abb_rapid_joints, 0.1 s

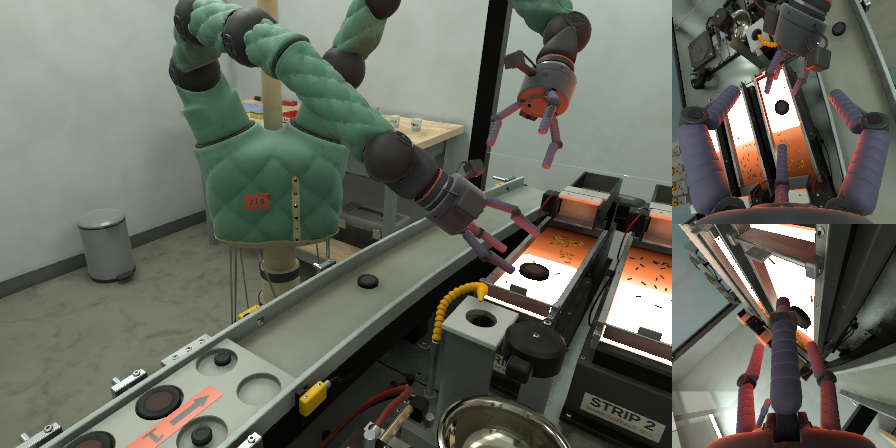R joints -31 63 36 37 60 25 -7, 621 379 55, 24 80 -56, -16 -53 -83, 67. L joints 39 10 17 91 40 50 67, 530 422 189, 53 -47 -70, -69 -73 -3, 102. Torso joints 344. Camera 1196 27 369, -91 11 -41, 12 99 1
T_ROB_R: MoveAbsJ [-30.7,62.6,36.1,36.7,59.7,24.5,-6.7], vmax, fine, tool0;
T_ROB_R: g_MoveTo 66.9;
T_ROB_L: MoveAbsJ [39.5,9.6,17.3,91.1,40.0,50.5,67.4], vmax, fine, tool0;
T_ROB_L: g_MoveTo 102.0;
Set_torso [343.7];

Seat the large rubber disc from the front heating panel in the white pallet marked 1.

T_ROB_R: MoveAbsJ [-34.7,66.6,32.0,37.1,57.8,18.3,0.4], vmax, fine, tool0;
T_ROB_L: MoveAbsJ [38.6,4.9,16.1,94.0,38.3,52.5,70.6], vmax, fine, tool0;
